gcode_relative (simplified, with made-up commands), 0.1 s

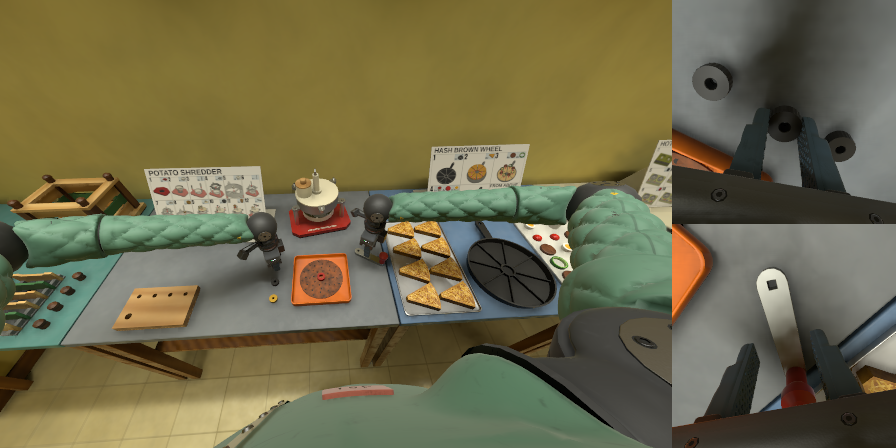R 585 -262 59, 0 0 -100, 71 -71 0, 45. L 623 86 28, 0 0 -100, 99 16 0, 25. Base. Head -14 47. Camera 141 -21 738, 65 -16 -74, -24 -97 0

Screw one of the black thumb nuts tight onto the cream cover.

T2 G91 G1 X7.4 Y-7.6 Z13.7 A0.0 B0.0 C0.8 S0.0
